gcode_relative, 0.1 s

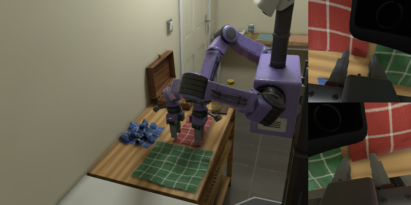R 354 118 847, 4 0 -100, -5 -100 0, 39. L 471 113 847, -4 0 -100, 4 100 0, 40. Base. Camera 63 1287 1642, 36 -82 -45, -93 -37 -7

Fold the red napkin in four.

T2 G91 G1 X0.0 Y0.0 Z0.0 A0.0 B0.0 C0.0 S39.1
